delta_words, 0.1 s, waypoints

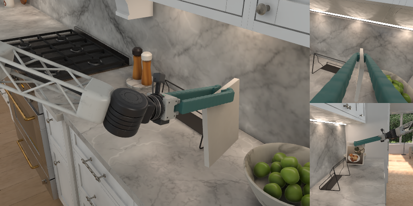R 220 474 945, 70 22 68, 71 -9 -70, 19. Camera 797, 0 48 88, 100 -1 0

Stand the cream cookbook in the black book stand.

R right 59 up 25 away 25 tipaway 3 cw 15 tipleft 4 close 17
